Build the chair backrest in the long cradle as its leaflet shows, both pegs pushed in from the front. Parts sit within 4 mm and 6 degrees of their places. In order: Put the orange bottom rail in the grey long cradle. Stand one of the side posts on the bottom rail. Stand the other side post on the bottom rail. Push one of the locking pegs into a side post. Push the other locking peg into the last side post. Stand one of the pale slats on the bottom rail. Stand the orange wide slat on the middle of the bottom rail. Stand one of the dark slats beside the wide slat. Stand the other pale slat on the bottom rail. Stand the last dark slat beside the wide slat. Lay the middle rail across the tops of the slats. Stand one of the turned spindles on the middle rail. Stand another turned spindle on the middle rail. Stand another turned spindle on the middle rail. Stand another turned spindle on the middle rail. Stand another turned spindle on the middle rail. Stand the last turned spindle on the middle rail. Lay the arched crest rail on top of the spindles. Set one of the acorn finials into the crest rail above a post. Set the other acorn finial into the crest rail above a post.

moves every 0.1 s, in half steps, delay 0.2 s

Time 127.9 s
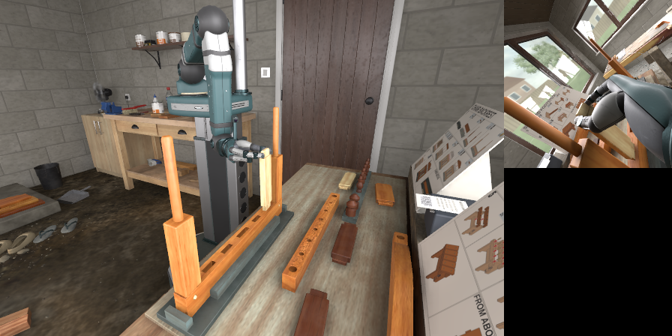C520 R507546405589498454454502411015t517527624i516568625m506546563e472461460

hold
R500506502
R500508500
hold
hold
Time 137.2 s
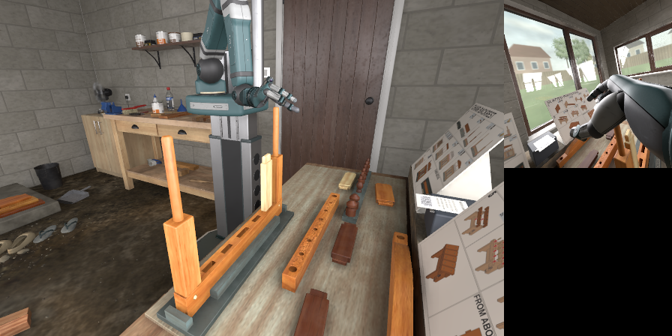C520 R534519429581543459479456413043t515507625i515586626m506544574e487426491

R606570526504472545500
R608568526502470547500
R609570526500468546500
R609570526498466546500
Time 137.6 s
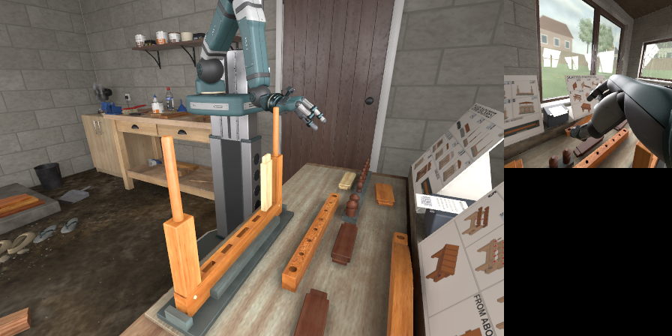C520 R555535434569568475510457410043t515507625i515586626m506544574e497430492

R609572526498466544500
R611570527496464544500
R611572529496462544500
R609572528497462542500
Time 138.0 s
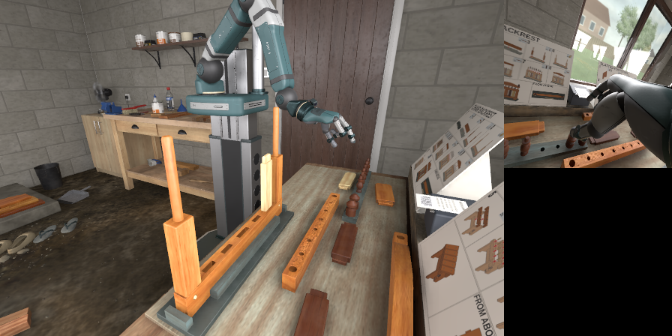C520 R577551440547587488545465418043t515507625i515586626m506544574e509439494

R609572528495462540500
R611572527495460540500
R609574528495460538500
R597572527496464534500
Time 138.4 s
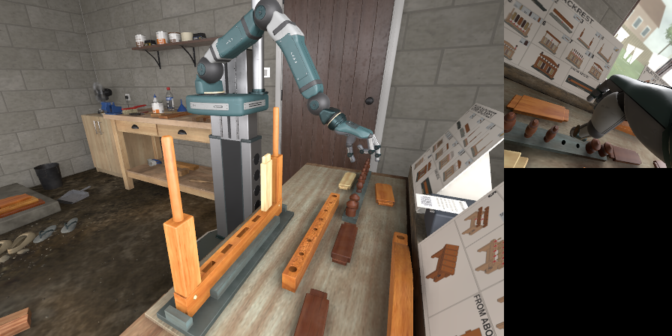C520 R599567445521598495574481436043t515507625i515586626m506544574e521455495

R580566523497470526500
R553556515496480516500
R527544508497490508500
R510524503500496502500
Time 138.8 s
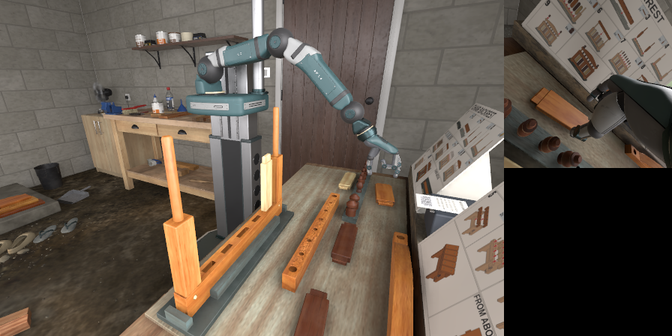C520 R617582450499600495590499456043t515507625i515586626m506544574e530478497

hold
R500500502
hold
R500504500
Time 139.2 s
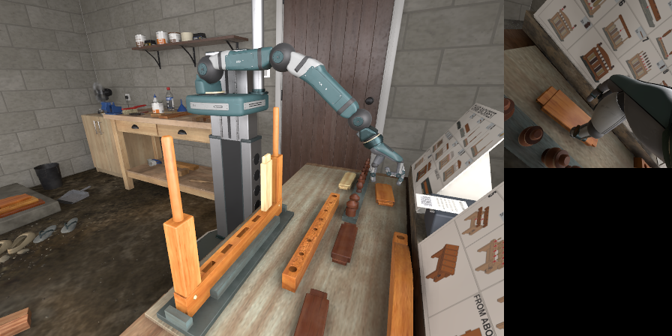C520 R619587451497600494591500459043t515507625i515586626m506544574e530482498

R500522500
R500544500
R500552500
R500546500
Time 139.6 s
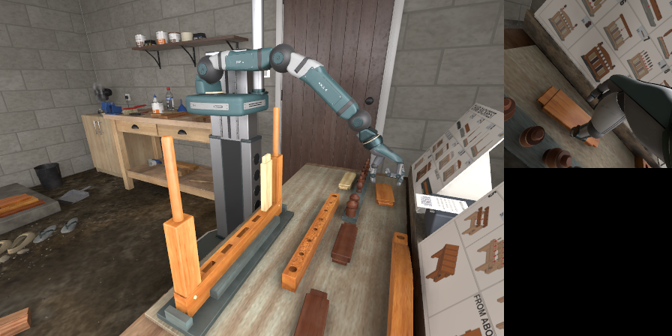C520 R619590451497600494591500459043t515507625i515586626m506544574e531486497

R500526500
R500508500
hold
Rt500504500i500496500
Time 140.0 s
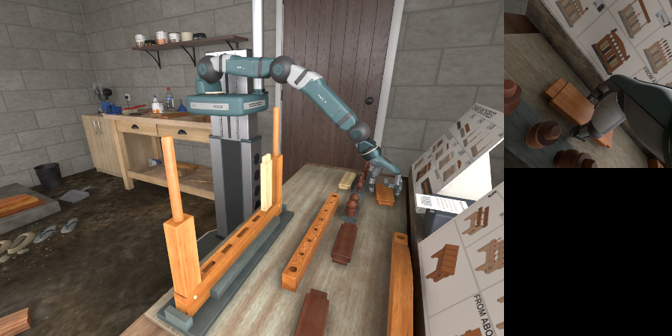C520 R619598451497600494591500459043t515507625i515586626m506544574e531493497

hold
Rt500504500i500496500
Rt500503500i500495500
Rt500503500
Rt500503500i500495500
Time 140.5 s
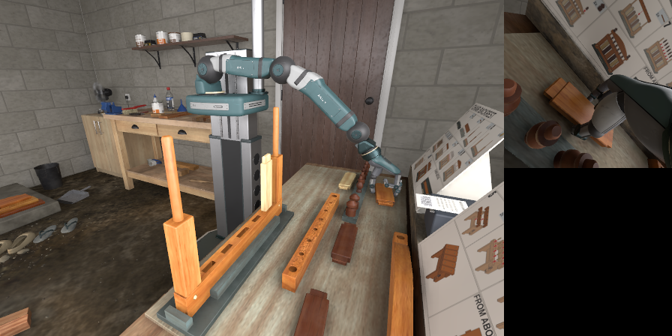C520 R619598451497600494591500459036t515511625i515581626m506544574e531493497

Ri500497500
Rt501511499i501488499m500500498
Rt502520497i502480496m500500497
Rt502523496i503477495m500500497
Rt502526495i503475494m500500497
Rm500500497
Rm500500497
Rm500500497
hold
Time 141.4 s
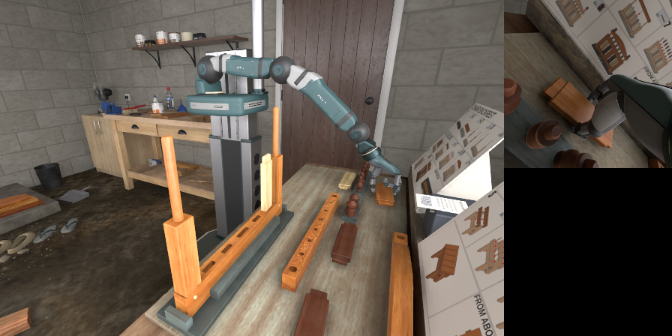C520 R619598451497600494591500459033t515513624i516578625m506544569e531493497

R500496500t501525495m500500497
R500472500
R496444499500502498500m500500497
R479420489507514495500
R457408474515532492500
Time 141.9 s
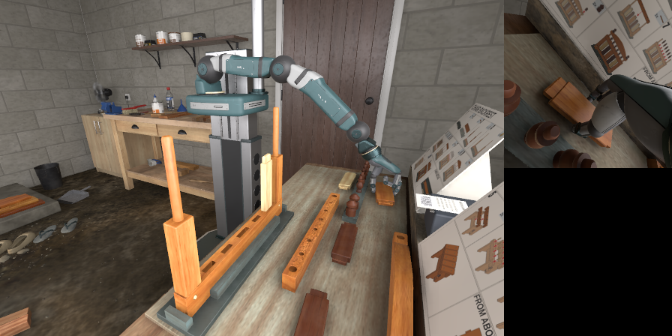C520 R619594451497600494591500459033t515513624i516578625m506544565e531487497

R435408459526550485500m500501499
R418412451531564480500
R410416448533568478500
R406416445533570478500
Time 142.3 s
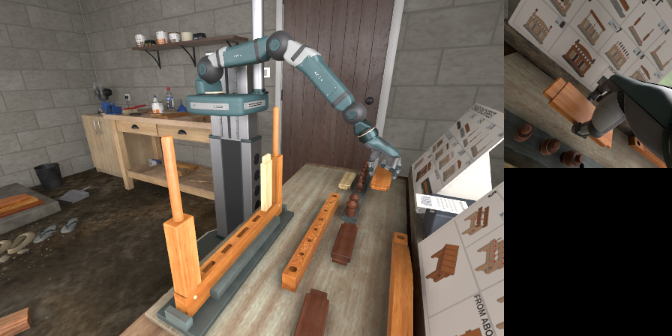C520 R609576445506600507576499436033t515513624i516578625m506544563e524464494

R406418445533570476500
R406420447531570476500
R413426452529566476500
R423434458525558479500
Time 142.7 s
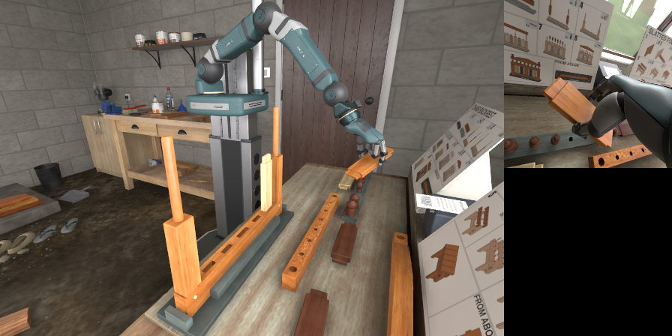C520 R591558435531593520536508407033t515513624i516578625m506545563e511445491

R442450466518544484500
R459466476513530490500
R477484487507516495500t503525496
hold
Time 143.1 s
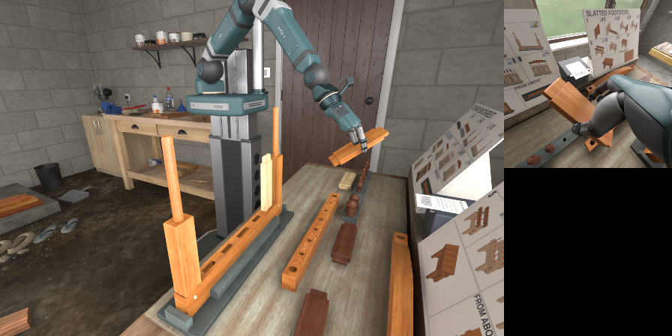C520 R578545427552583519501521402033t515513624i516578625m506545563e502435492

hold
hold
B503500500
B513500501
